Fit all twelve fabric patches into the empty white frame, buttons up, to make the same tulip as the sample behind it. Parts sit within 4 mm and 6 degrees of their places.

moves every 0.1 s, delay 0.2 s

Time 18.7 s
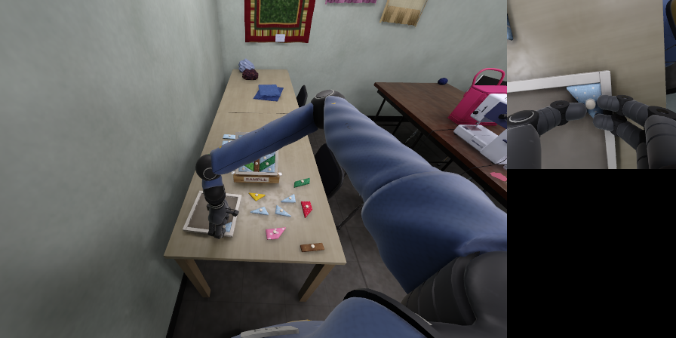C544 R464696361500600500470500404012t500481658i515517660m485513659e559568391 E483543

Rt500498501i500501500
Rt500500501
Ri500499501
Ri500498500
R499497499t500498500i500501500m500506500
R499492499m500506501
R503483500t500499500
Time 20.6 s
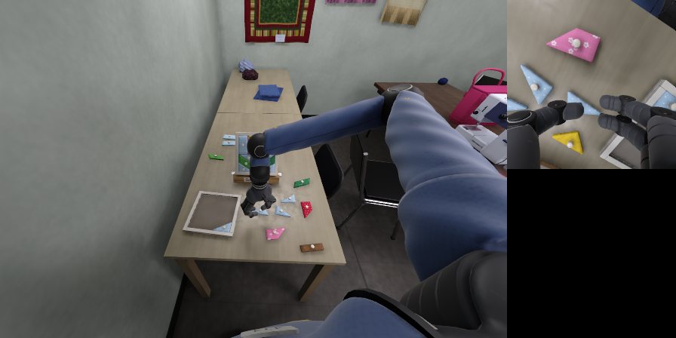C544 R508685377500600500406500466020t500478659i515520660m485520660e609561380 E483543

R537499513501525500500
R526500509501518499500e523500486
R516502505500511499500e513499492
R507502502500506499500
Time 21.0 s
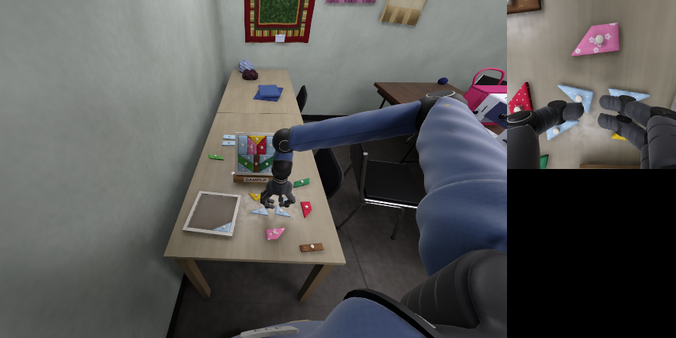C544 R528685384499600500401499511020t500478659i515520660m485520660e628561370 E483543

hold
hold
R500498499500500500500
hold
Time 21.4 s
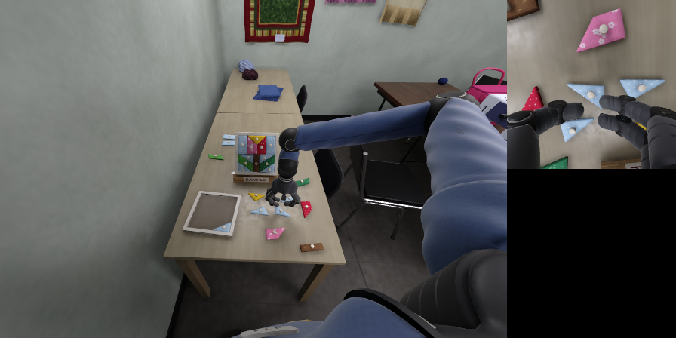C544 R533686386500600500403500522020t500478659i515520660m485520660e631561368 E483543

R500501499
R499506500
R500511500
R500515500
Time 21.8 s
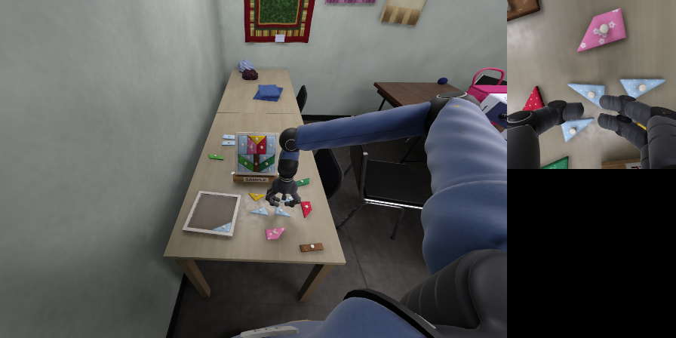C544 R533686386500600500403500522020t500478659i515520660m485520660e631561368 E483543

R500517500
R500517500
R500514499
R500509499
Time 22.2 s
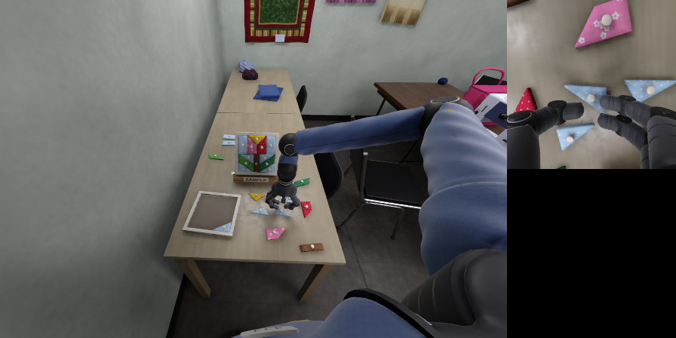C544 R533693387501600500403501522020t500478659i515520660m485520660e630564369 E483543

R500505499
hold
R499499498
Rt500505500i500496500m500496500e500499500
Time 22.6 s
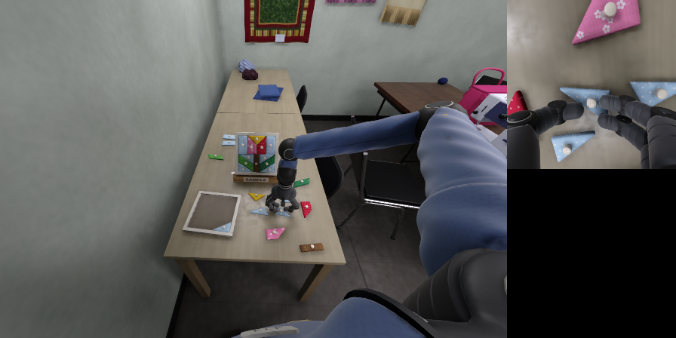C544 R533698387501600500403501522020t500478659i515520660m485520660e629567369 E483543

Rt500506500m500495500
Ri500496500
Rt500504500i500496500m500496500
Rt500503500i500496500m500496500
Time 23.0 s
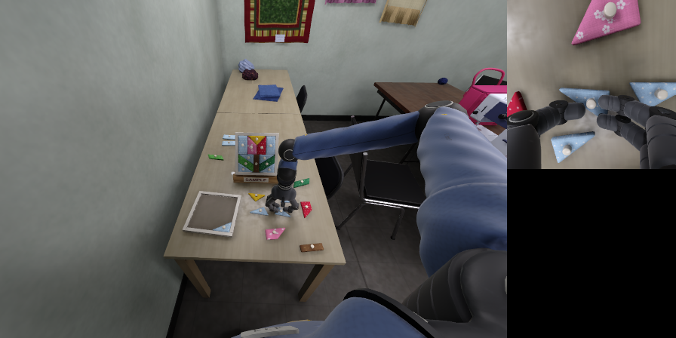C544 R533699387500600500403500522014t500481659i515518660m485518660e629567369 E483543

Rt500498500i500496500m500496500
Ri500501500m500496500
Ri500501500m500496500
Rm500496500
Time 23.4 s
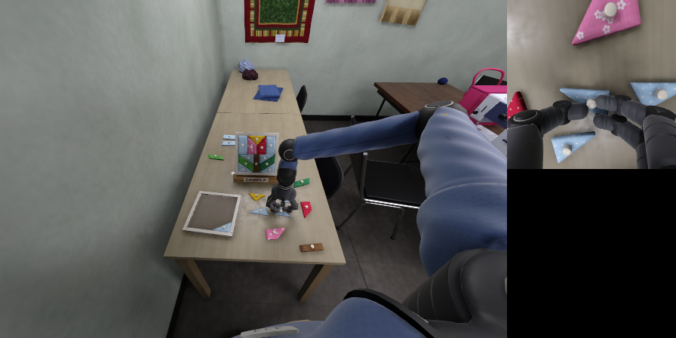C544 R533699387500600500403500522007t500484659i515515660m485513660e629567369 E483543

Rt500501500m500499500
Rt500503499i500498500
hold
hold
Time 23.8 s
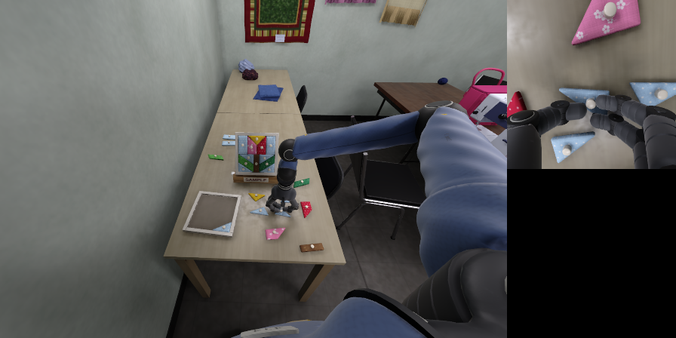C544 R533699387500600500403500522007t500482658i515515660m485509660e629567369 E483543

hold
R500493499
R499486499
R494476498t500502500m500499500
R486469497i500498499
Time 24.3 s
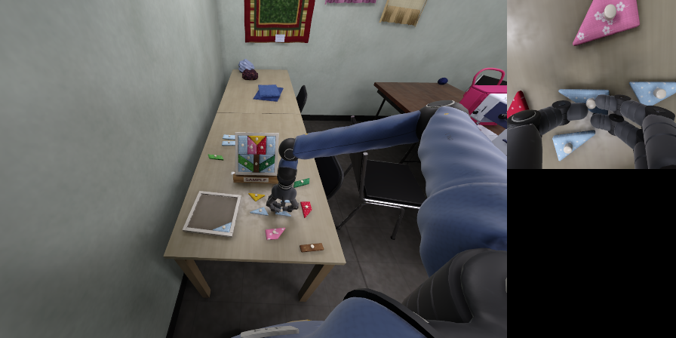C544 R534697387500600500403500522006t500484658i515514660m485510660e630567368 E483543

R468473494e477489515
R451482491e460494524
R442491489500499499500i500497499e449501527
R440497488500498500500e446504525
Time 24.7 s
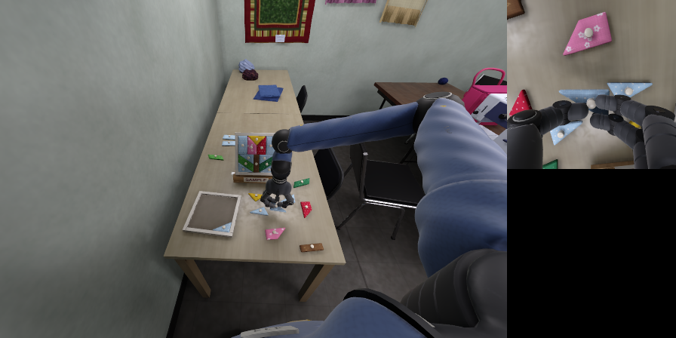C544 R523686385500600500403500522005t500484659i515514660m485509659e625562372 E483543

R440499488
R441499488500499500500
R440498488
R440498488500499501500e443506513
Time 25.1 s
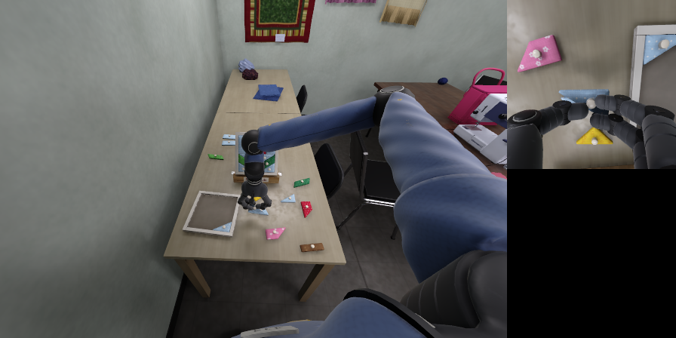C544 R497685380500600500402500521005t500484659i515514660m485509659e602562383 E483543

R441499488e441498511
R442499489501499500500e438486510
R442498489501498500500e438490506
R441498488e442500502
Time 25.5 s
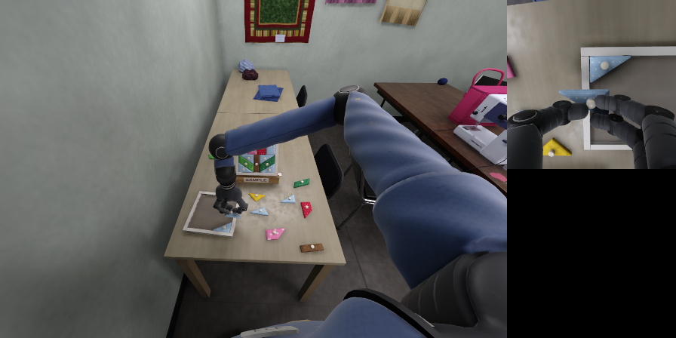C544 R471686375501600500402501519005t500484659i515514660m485509659e574564390 E483543

R441499489500499501500e444504499
R444500489500499501500e441492497
R451502490e448487496
R461507492501499501500e461499494
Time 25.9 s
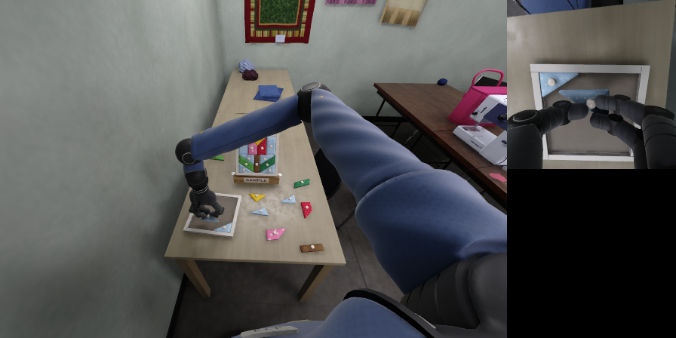C544 R445686370501600499402501517005t500484659i515514660m485509659e547563391 E483543

R479510495
R492509498
R500508498
R500501500
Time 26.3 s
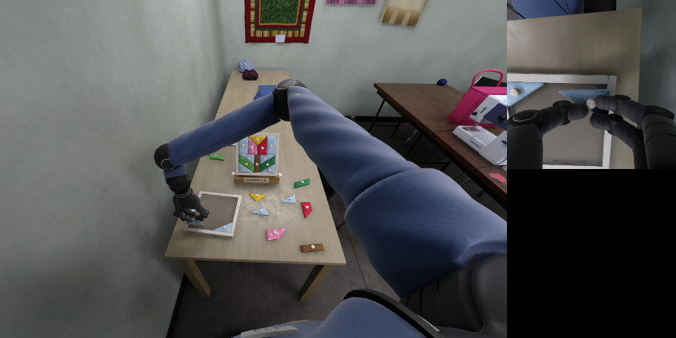C544 R432690368501600500401501516005t500484659i515514660m485509659e529560389 E483543

hold
hold
R500501499500502500500
R501504499500504500500
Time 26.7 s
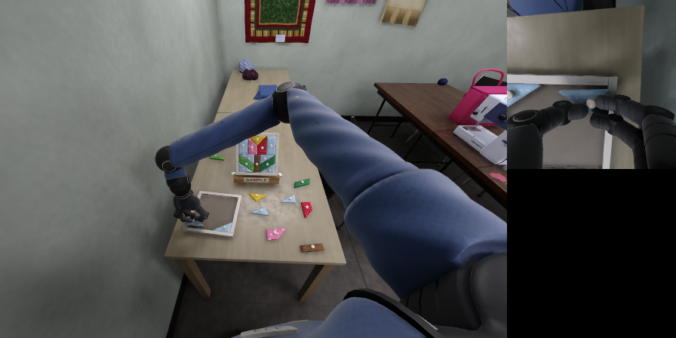C544 R431691368500600500401500516005t500484659i515514660m485509659e528561389 E483543

R501507499500503500500
R500508499
R499508499
R499507499
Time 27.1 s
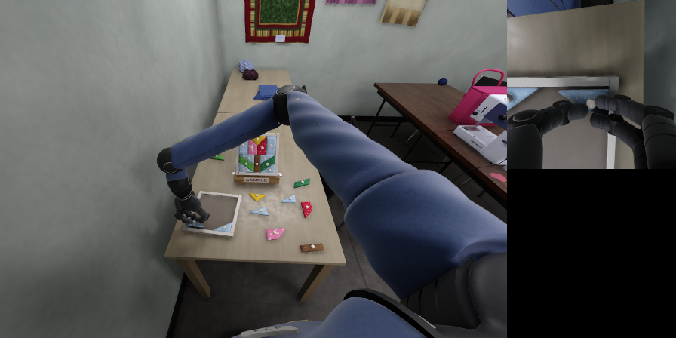C544 R432693368500600500402500520005t500484659i515514660m485509659e529563389 E483543

R499505498
R499503498
R498501498
R497500497
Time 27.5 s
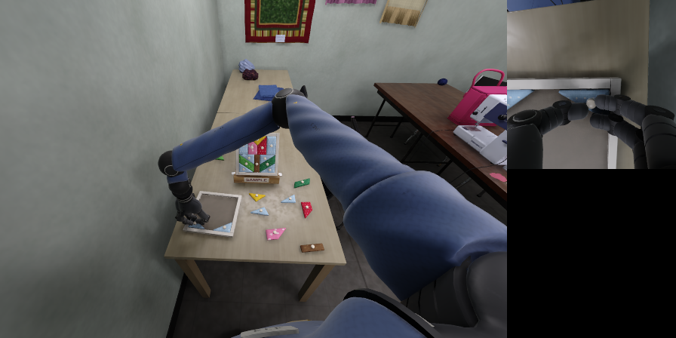C544 R432696368500600500402500520005t500484659i515514660m485509659e528566388 E483543

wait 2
Ri500498499
Rt500501500i500499500
Rt500499500i500501500m500501500
Rt500497500i500502500m500503500
Rt500496500i500504500m500504500
R499500499t500496500i500505500m500505500
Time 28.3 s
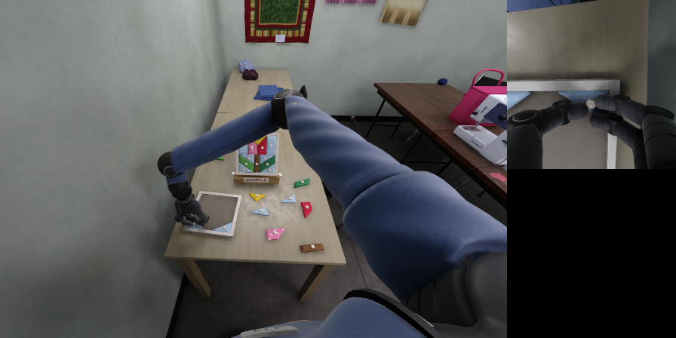C544 R431697367500600500402500520006t500483659i515514660m485509659e527566388 E483543

Rt500497500m500503500
Rt500497500i500504500
hold
hold
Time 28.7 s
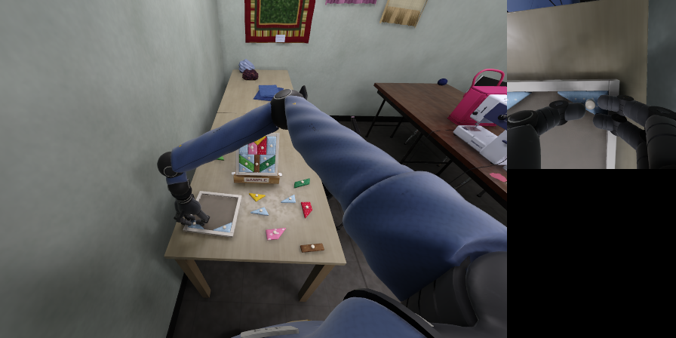C544 R431697367500600500402500520014t500479658i515519660m485514659e527567388 E483543

Rt500498501i500501501
Rt500499501
hold
R499498499t500497501i500503501m500506500
R499494499i500504501
R501488499t500499500i500502500m500506500
R506478501t500502500i500499500m500503501e508485503
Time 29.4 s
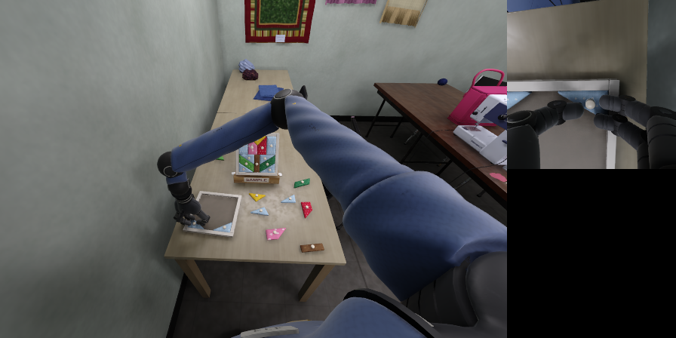C544 R431697367500600500402500520019t500477659i515521660m485516659e527566388 E483543

R514472504e515481504
R530477509e532483506
R545487514e545490506
R553495517499499499500e553494505
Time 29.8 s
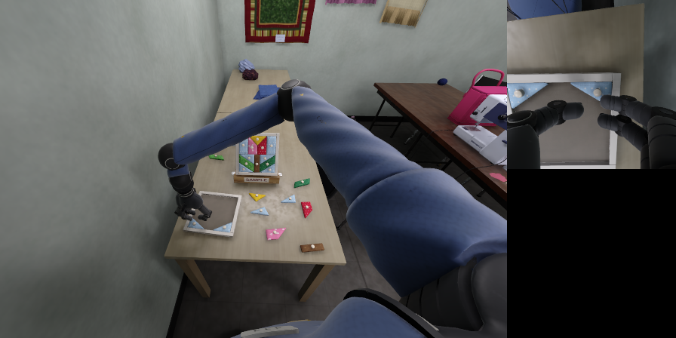C544 R436687369500600501402500520021t500478659i515521660m485520660e532561389 E483543

R554497518e554494502
R556500517e556496500
R554498519500499500500e554493498
R555501517e556497495
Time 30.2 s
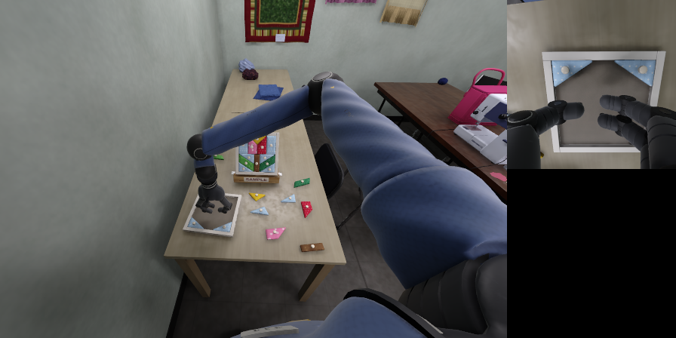C544 R459685377500600500402500519020t500478659i515521660m485520660e554557391 E483543

R555497519500499500500e556497493
R555499518500499499500e553496491
R554499517e551495489
R554499517500499499500e552497487
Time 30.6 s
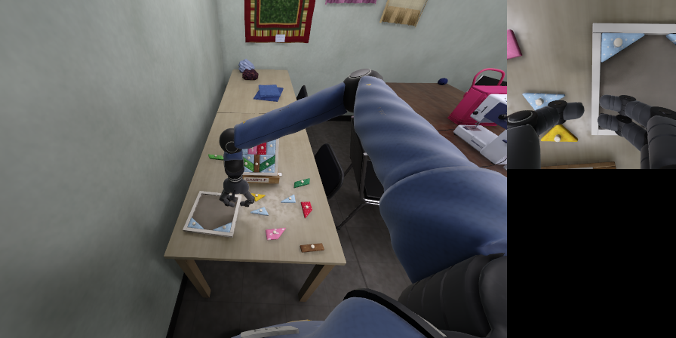C544 R484685386500600500402500518020t500478659i515521660m485520660e579553389 E483543

R554499518e549497484
R555499519e549497483
R554498518500499500500e548498480
R554498518e543495480
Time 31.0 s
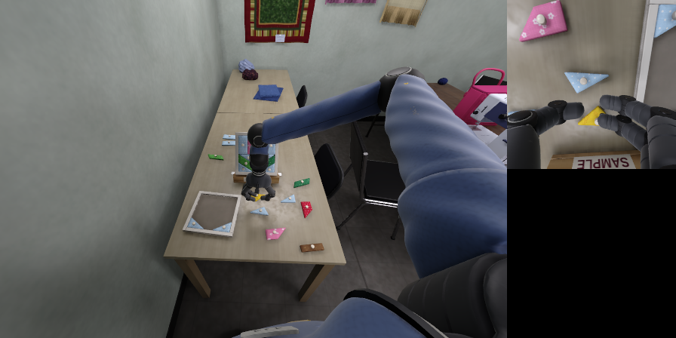C544 R508684395500600500401500516020t500478659i515521660m485520660e601549383 E483543

R554501517500499499500
R553497522
R551500523
R549498529500499500500e526497483
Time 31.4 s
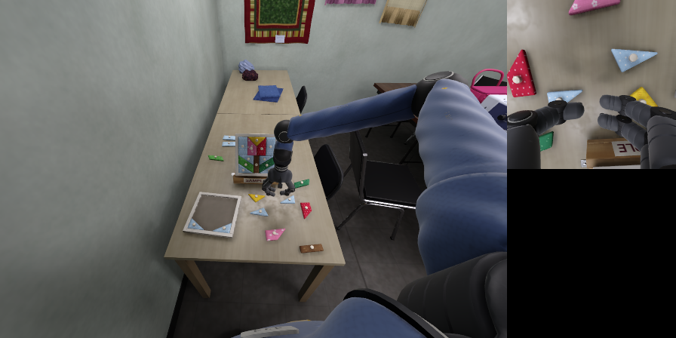C544 R532687404500600500401500515020t500478659i515521660m485520660e621550374 E483543

R547498533
R541497537501499499500
R536498539501499499500
R529499535e498501501
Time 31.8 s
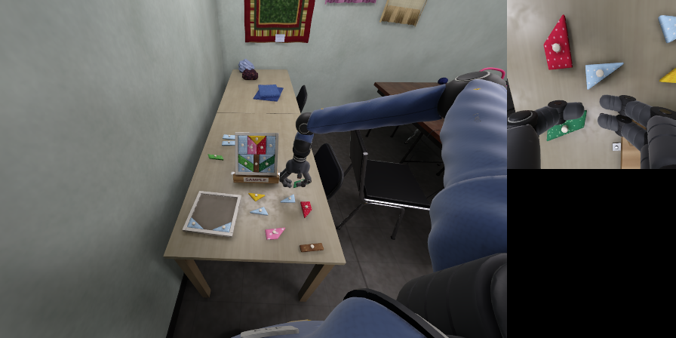C544 R554685418500600499401500514020t500478659i515521660m485520660e634548366 E483543

R523499528e497500502
R515500519e498501502
R508501510
R503500504
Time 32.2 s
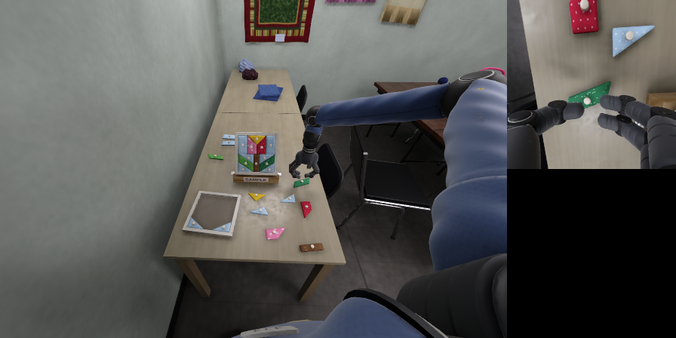C544 R566685433500600499401500513020t500478659i515521660m485520660e635547365 E483543

hold
hold
hold
hold
hold
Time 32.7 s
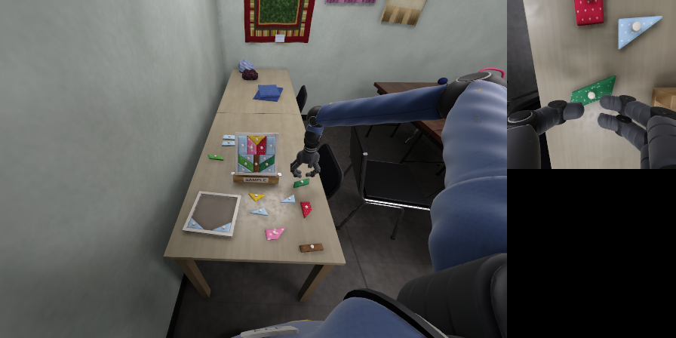C544 R568687435500600500401500513020t500478659i515521660m485520660e635548365 E483543

R498498499
hold
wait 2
R500503500
R500509501
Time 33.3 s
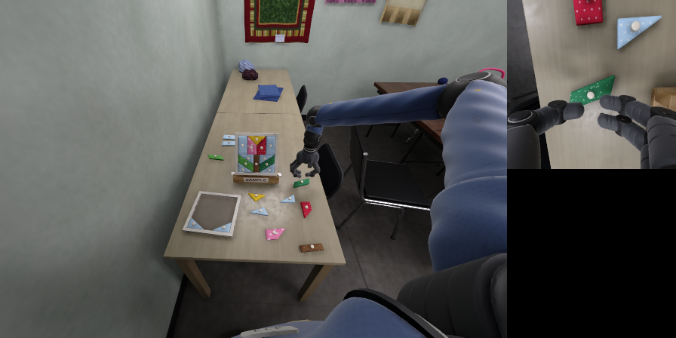C544 R568686435500600500401500513020t500478659i515521660m485520660e635548366 E483543

R500514501
R500516501
R500517500
R500516499
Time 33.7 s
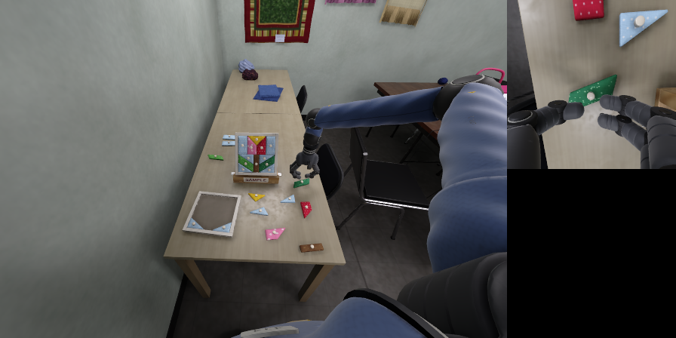C544 R568691435500600500401500513020t500478659i515521660m485520660e633551367 E483543

R500511499
R499506499
R499503498
hold
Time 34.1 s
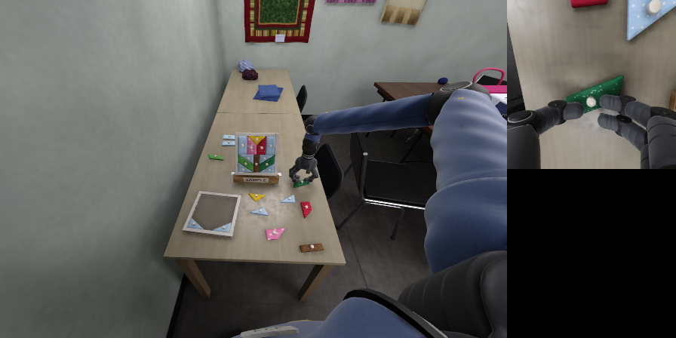C544 R568698436500600500401500513020t500478659i515521660m485520660e632555368 E483543

Rt500504500i500496500m500496500e496499503
Rt500505500i500495500m500495500
Rm500495500
Rt500504500i500495500m500495500
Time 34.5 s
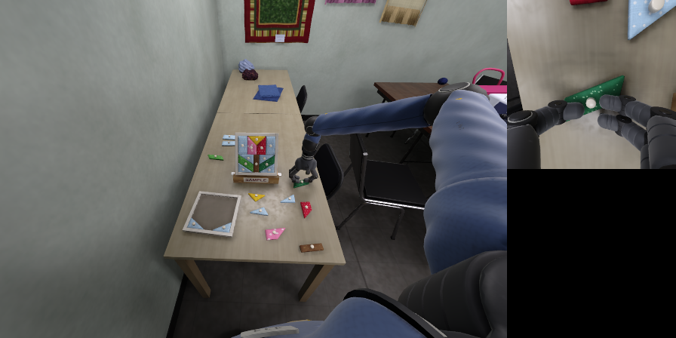C544 R568699436500600500401500513019t500479659i515520660m485520660e631555368 E483543

Ri500495500m500495500
Rt500503500m500495500
Rt500498500i500501500m500495500
R500500498500499500500m500495500
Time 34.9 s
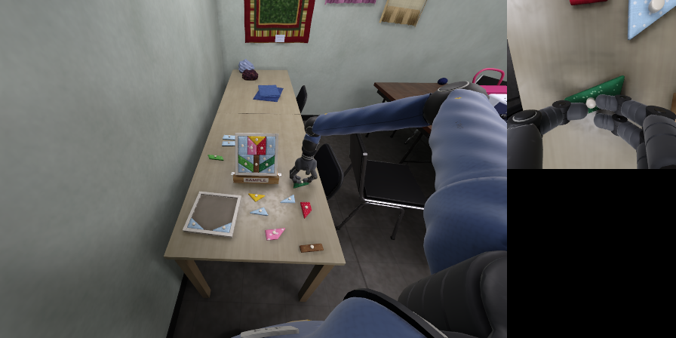C544 R568699436500600500401500513008t500484659i515515660m485514660e631554368 E483543

Rt500501499i500498499m500499499
R500499499
hold
Rt500502500
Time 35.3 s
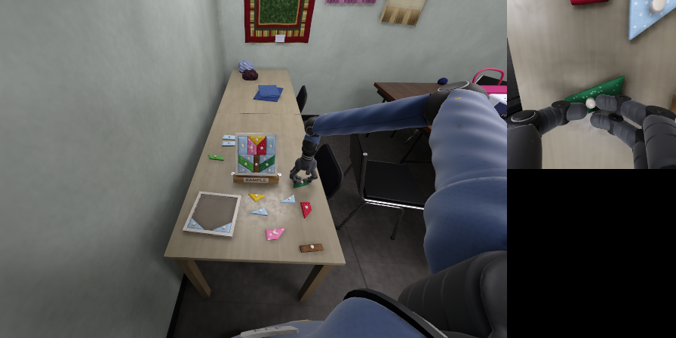C544 R568700436500600500401500512006t500484658i515514659m485509660e631554368 E483543

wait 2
R499494498
R499487498
R496476495
R492469490
R482472477
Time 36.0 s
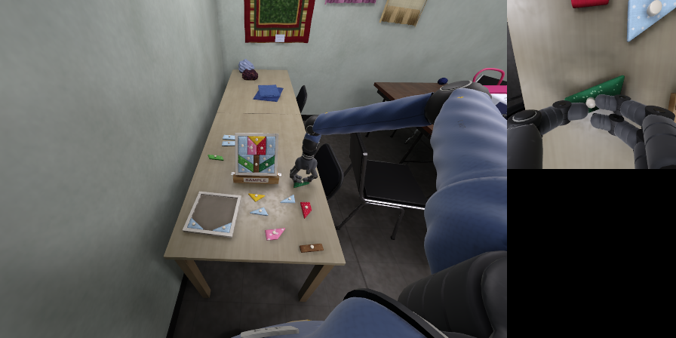C544 R568697435500600500401500512005t500484659i515514660m485510659e632553367 E483543

R472480463e502493498
R465490457500499500500e496496502
R461496457499498500500
R457498460
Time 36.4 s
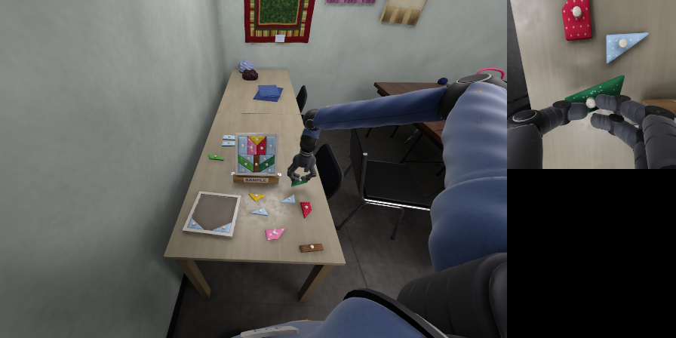C544 R560686426500600501401500512005t500484659i515514660m485510659e635548365 E483543

R453499463499499500500e480503514
R451499467500498500500e471502518
R448499470e466503520
R447499473499499500500e465505520
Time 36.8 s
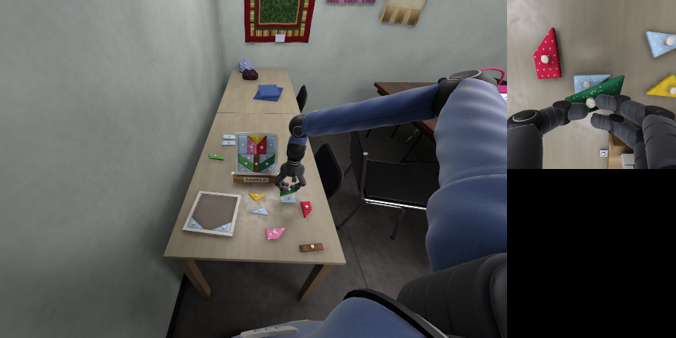C544 R542685408500600500400500510005t500484659i515514660m485510659e629548369 E483543

R446498475e461507520
R446498476500499500500e458506520
R447499476500498500500e457505519
R445499475499498501500e455506517
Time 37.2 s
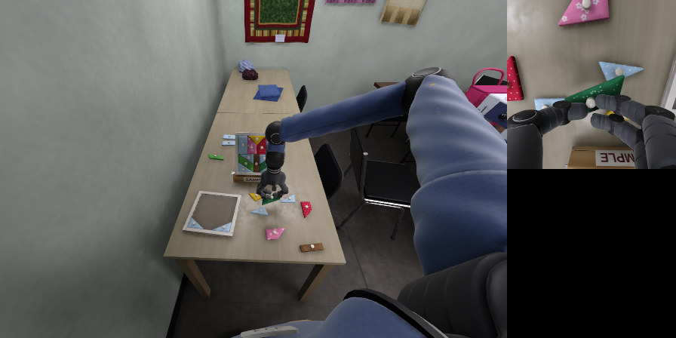C544 R519685396501600500400501508005t500484659i515514660m485510659e613549379 E483543

R445500475e454507515
R445498476500499501500e452505514
R446498476500498500500e450506512
R447498477500498500500e449506510
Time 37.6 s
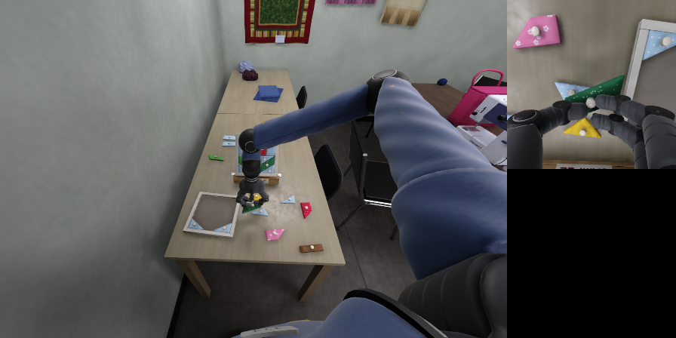C544 R495686386500600500400500506005t500484659i515514660m485510659e591552387 E483543

R450500477e450508507
R457504480500499501500e458511504
R468509485e467512502
R482510492e482512502
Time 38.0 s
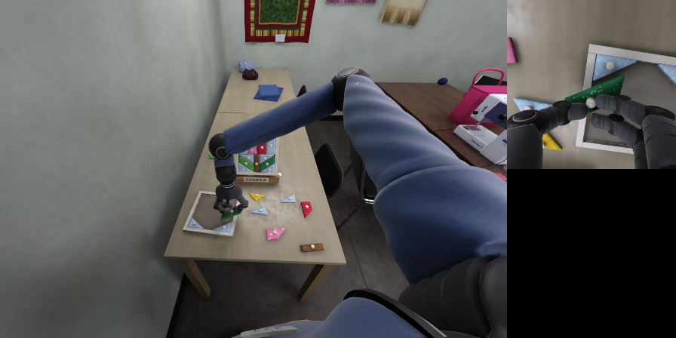C544 R472685375501600500400501504005t500484659i515514660m485510659e568553391 E483543

R494509497
R499505500
R500502499500499500500
hold
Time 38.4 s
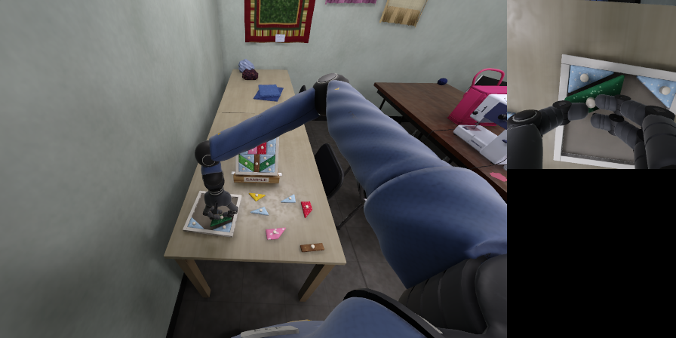C544 R463689371500600500400500503005t500484659i515514660m485510659e559557391 E483543

R499498499501500500500
hold
hold
hold
